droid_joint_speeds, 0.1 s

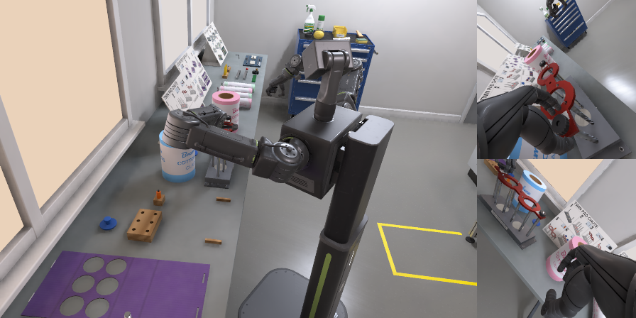R joints -30 109 19 78 139 -57 -56, 502 -480 1046, 0 0 -100, 77 64 0, 20, tips 14 16 91, 14 61 91, 5 36 62, -9 33 56, -18 33 50. L joints 109 35 -113 116 79 -39 34, 469 10 998, 0 0 -100, -57 82 -1, 46, tips 13 -10 104, 20 -68 105, 5 -69 105, -8 -34 55, -18 -32 50. Torso joints 719. Base. Camera -307 982 1735, 48 -69 -55, -80 -60 5

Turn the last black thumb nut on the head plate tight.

[0.01, 0.00, 0.00, 0.01, -0.01, 0.00, 0.01, 0.75, 0.000, 0.000, 0.000, 0.000, 0.000, 0.000, 0.000, 0.000, 0.000, 0.000, 0.000, 0.000, 0.000, 0.000, 0.000, -0.05, -0.07, 0.03, -0.22, 0.17, 0.02, -0.23, 0.43, 0.000, 0.000, 0.000, 0.000, 0.000, 0.000, 0.000, 0.000, 0.000, 0.000, 0.000, 0.000, 0.000, 0.000, 0.000, 0.000, 0.000, 0.000, 0.00]
